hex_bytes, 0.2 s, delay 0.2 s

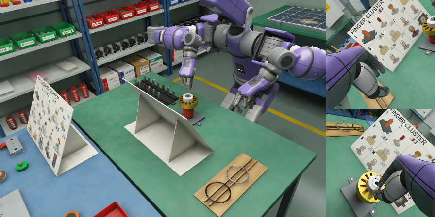R 82 629 1049, 1 100 -1, -40 0 -92, 2, tips 15 34 124, 16 57 125, 7 44 63, -10 42 56. L 282 590 807, 0 100 0, 97 1 26, 33, tips 15 -22 124, 24 -71 125, 6 -71 125, -10 -40 66. Base. Camera 794, -4 58 81, 100 7 0

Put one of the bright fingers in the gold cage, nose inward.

800801842800800800FF07FE7C781F7ED8468228008008008008127F7800800800800800800A64800800800800800800800800800800800800800800800
